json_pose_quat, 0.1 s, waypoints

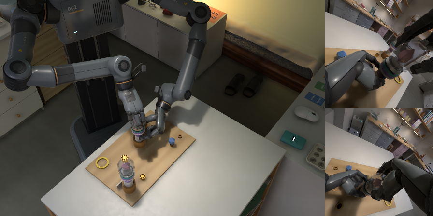R 521 13 179, 0 1 -100, 100 -9 0, 50, tips 17 14 124, 27 80 125, 6 80 124, -14 43 57. L 522 20 76, -5 -94 -34, -98 -1 19, 14, tips 16 -26 123, 25 -67 124, 6 -45 63, -14 -43 57. Camera 1372 -288 1279, -59 28 -76, 45 89 -1
{"right": {"position": [0.521, 0.013, 0.179], "rotation": [0.003, -0.738, -0.675, -0.003], "gripper": 0.050, "thumb": [0.017, 0.014, 0.124], "index": [0.027, 0.080, 0.125], "middle": [0.006, 0.080, 0.124], "ring": [-0.014, 0.043, 0.057]}, "left": {"position": [0.522, 0.020, 0.076], "rotation": [0.456, 0.620, -0.535, 0.350], "gripper": 0.014, "thumb": [0.016, -0.026, 0.123], "index": [0.025, -0.067, 0.124], "middle": [0.006, -0.045, 0.063], "ring": [-0.014, -0.043, 0.057]}}

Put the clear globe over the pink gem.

{"right": {"position": [0.521, 0.013, 0.177], "rotation": [-0.005, -0.869, -0.496, -0.002], "gripper": 0.037, "thumb": [0.017, 0.015, 0.124], "index": [0.027, 0.079, 0.125], "ring": [-0.013, 0.042, 0.057]}, "left": {"rotation": [0.451, 0.624, -0.533, 0.351], "gripper": 0.000, "thumb": [0.024, -0.065, 0.106], "index": [0.022, -0.030, 0.105], "ring": [-0.013, -0.042, 0.057]}}
